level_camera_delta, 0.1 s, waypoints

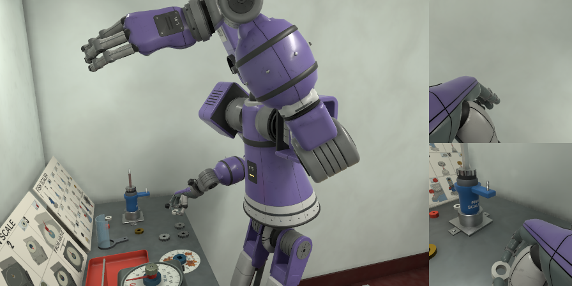R -178 611 1240, -39 87 -30, -62 -1 78, 13, tips 17 26 106, 18 63 107, 6 44 65, -10 42 57. L -165 -28 577, -69 40 60, 64 -3 76, 96, tips 15 12 123, 21 -106 124, 4 -106 125, -13 -107 122. Base. Camera 648, 0 24 97, 100 1 0

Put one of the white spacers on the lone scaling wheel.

R451439443505510504495t500503499i501497499m500500499r500501500 L500500500500500500500 B499500500
